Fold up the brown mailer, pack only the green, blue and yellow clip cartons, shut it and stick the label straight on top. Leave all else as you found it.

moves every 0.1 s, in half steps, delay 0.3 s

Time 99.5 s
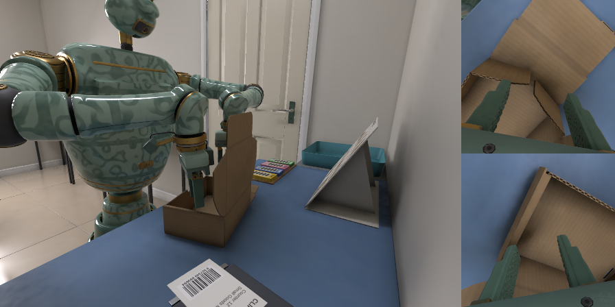C514 R482561372507599508463495593044e414510337 L503560429499600500599501512062e526498498

R504502520508462491500 L507500521502462499500
R504502520508464491500 L507502523500462500500
R504502520506464492500 L509502522500464500500
R503502522505462490500 L509500522500464500496
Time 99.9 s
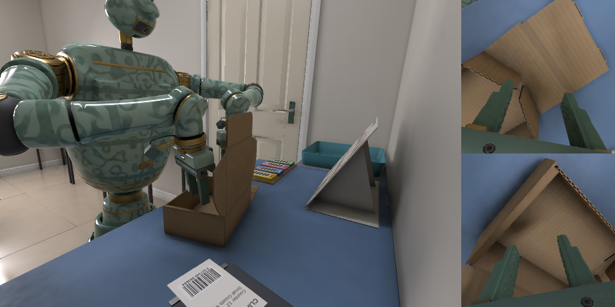C514 R483561376510598514438495579044e413513338 L505560434500600500592500539055e526496503

R504502520505462490500 L508502520500462500500
R504502520506462492500 L507506523500462500500
R504502520506464492500 L509512529498462501500
R503502516506472492500 L511518536494464502500
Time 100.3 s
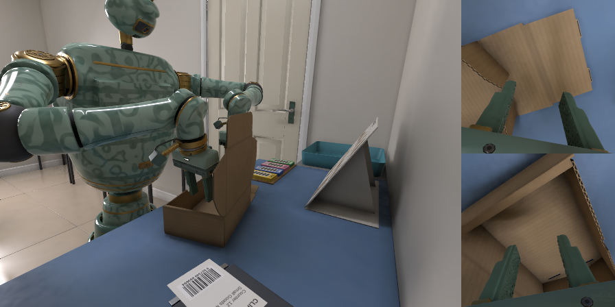C514 R484562380511597522419496559044e413516339 L507561438500600500578500562051e526495508

R501500510503486495500 L513526542493464504500
L512530545493464504500
L513532542493464504500
L510524532493472504500
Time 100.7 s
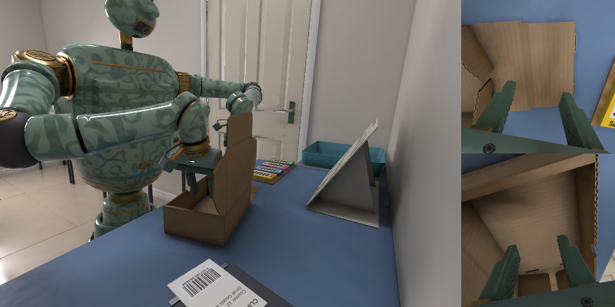C514 R485563384511595529407499537044e414519341 L509563444499600498558502581051e525495515

L505512517496486501500
hold
hold
hold
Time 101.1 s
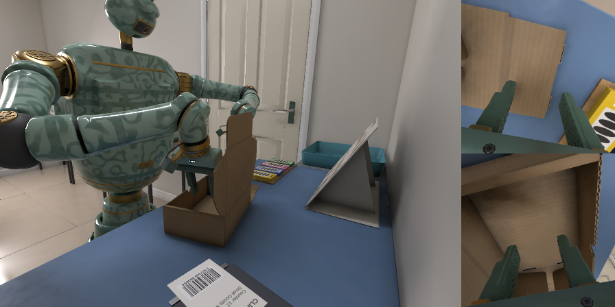C514 R485562384511595529406500535044e414519341 L512569452497600493536508593051e522498527

L498498501
hold
R498498501
hold
R498498501
hold
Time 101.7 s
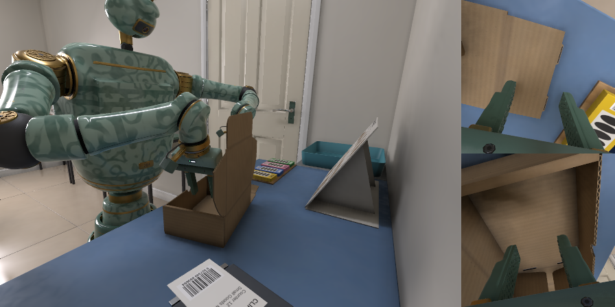C514 R485562384511595529406500535044e414519341 L512569453497600492535508593051e522498528

hold
R501542504
R504582507500498500500 L500504500
R504594505 L500528500
R503576501 L501550502
R500556500e491536518 L499554503498500501500
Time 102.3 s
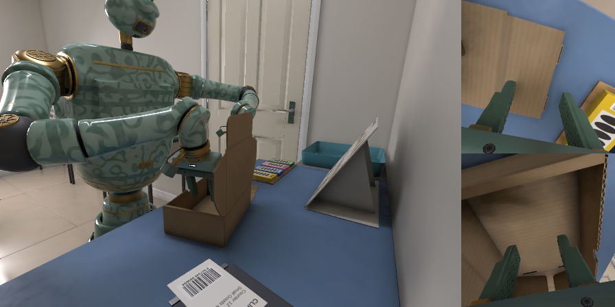C514 R485568385510595529406499535044e413521341 L512569453497600492535508593051e522498528

R498536501 L499546503
R498518501 L500532500
L502522499
L502510499
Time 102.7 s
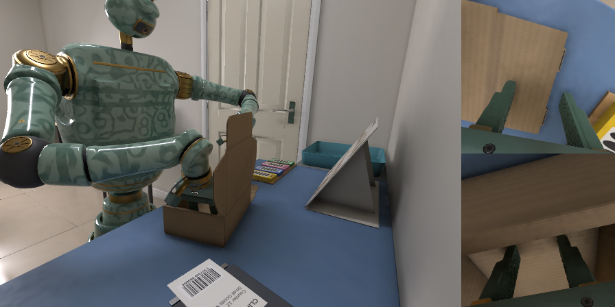C514 R486582385511595530406500534044e412530346 L512579453497600492535509593051e521503527

hold
hold
L496504489
L493502479
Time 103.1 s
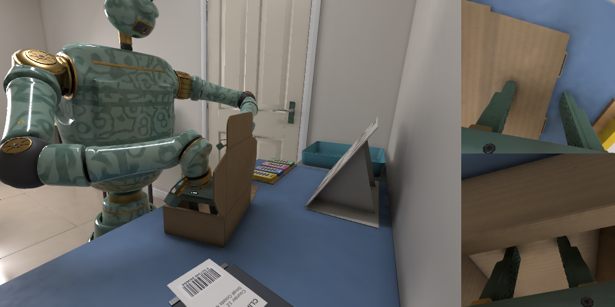C514 R486582385511595529406500534044e412531347 L512582453497600492535509593051e521505526

L490502474
L493502477
L496494487
L496484487496500501497
